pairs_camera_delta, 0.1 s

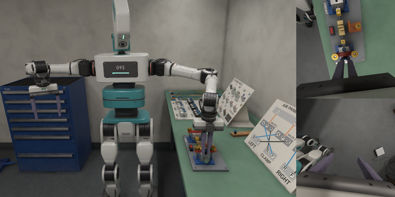R -534 91 1081, 1 96 29, -91 13 -40, 100. L 273 252 958, 1 95 30, 100 0 -3, 13. Base. Camera 602, -2 -96 -29

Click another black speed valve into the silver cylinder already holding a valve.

R: position x=+0 y=+0 z=+0 | L: position x=+1 y=-2 z=-1 rotation rx=-0.2 ry=+0.1 rz=-0.2 grip=+15 | base forward=+0 left=+0 turn_left=+0.0
